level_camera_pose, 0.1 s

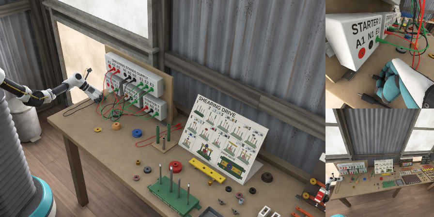R -397 1274 1842, 31 88 37, 77 -1 -64, 0, tips 18 35 105, 18 57 107, 7 44 65, -10 41 58, -21 39 53. Base. Camera 1271, 0 59 81, 100 0 0
R401819711531588537577499436000t500500500i500500500m500500500r500500500l500500500 B500500500

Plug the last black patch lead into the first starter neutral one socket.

R401812710533587536576497436000t501507497i502493496m500501498r500500499l500501499
